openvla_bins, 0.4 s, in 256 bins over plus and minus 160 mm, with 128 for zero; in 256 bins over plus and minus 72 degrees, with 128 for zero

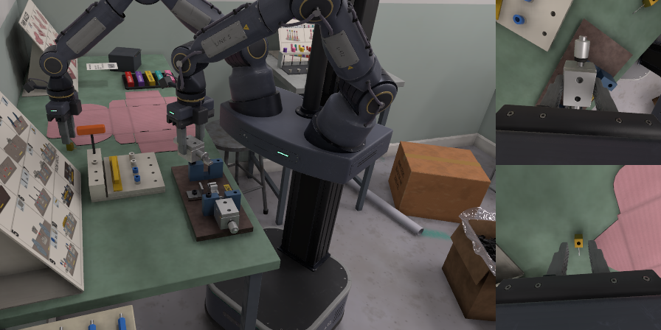R -518 -82 1189, -7 85 52, 2 -52 85, 30. L -143 -49 1036, -7 85 52, 68 -34 64, 44. Base. Camera 633, 7 -85 -52

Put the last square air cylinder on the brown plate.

128 128 128 128 128 128 69 144 119 170 125 164 150 78 128 128 128
